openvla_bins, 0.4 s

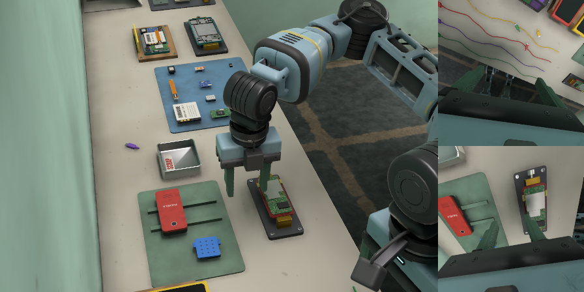R 53 78 1081, 0 78 62, 98 -14 17, 55. L 209 192 656, 2 78 62, -42 -56 71, 110. Camera 805, -2 -78 -62

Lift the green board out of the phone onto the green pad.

161 129 134 128 128 128 128 128 128 128 128 128 128 255
